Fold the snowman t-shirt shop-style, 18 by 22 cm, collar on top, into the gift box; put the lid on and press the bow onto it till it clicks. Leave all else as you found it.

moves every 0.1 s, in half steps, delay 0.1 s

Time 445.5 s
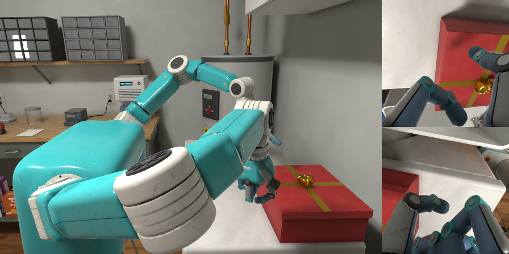C518 R533593379510599510419502559000t500497614i510500560m500503565r490500560e488546313 L550591464519597486563499578074t500545623i483500579m500457623r407500612e486525519

R479494494500504502500i504500464r496500460 L444496554505506508500
R477494496498504502500i502500463r496500462e489490495 L444498554505506506500
R477494496498504502500i503500462r495500460e487486495 L444498554505508506500
R477494494500504502500i504500464r494500462e489492493 L444498554505508506500
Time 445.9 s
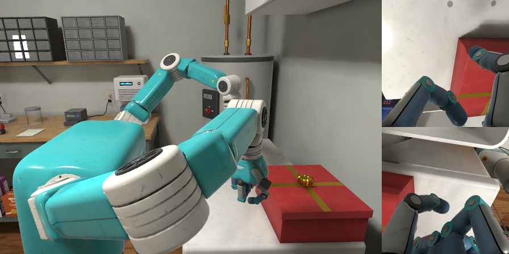C518 R529592378510599509421502561000t500497614i510500560m500503565r490500560e486544311 L537591476513598489567499574074t500545623i483500579m500457623r407500612e478524530

R479494494500504502500i502500463r496500461 L449498550505506506500
R481496496498504502500i503500462r496500460 L455500545503504506500
R486496498i504500464r494500462 L464500536502504504500
R490496497500502500500i502500464r497500461 L473500525502504504500
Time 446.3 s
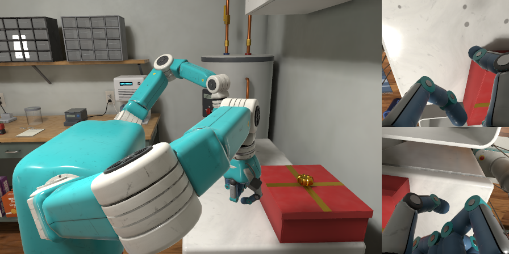C518 R525591377509599509422501563000t500497614i510500560m500503565r490500560e484544310 L528591485510599491570500572074t500545623i483500579m500457623r407500612e470525540

R494496497i503500462r496500460 L485498512502502502500
Ri502500462r494500462
Ri502500464r497500461
Ri501500463r496500460
Ri502500462r496500462
